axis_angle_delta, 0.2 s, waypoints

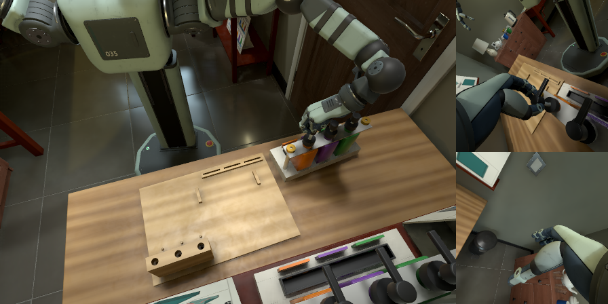R 475 -328 1239, 1 0 -100, 96 -29 0, 81, tips 13 -10 103, 18 89 104, 3 90 105, -11 90 102. L 413 513 992, 0 0 -100, 2 100 0, 15, tips 13 -25 104, 20 -52 105, 5 -53 105, -8 -36 47. Base. Camera 812 277 1536, -54 1 -84, 7 100 -3

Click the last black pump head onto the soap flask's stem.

right position: 0.0 0.0 0.0
left position: 0.0 0.0 -0.1; rotation: -0.04 0.20 -0.98 0.2; gripper: 0.0; thumb: 0.1 -1.3 -0.4; index: -0.1 0.6 -0.2; middle: 0.0 0.6 -0.2; ring: 0.0 0.0 0.0
base: 0.0 0.0 0.0
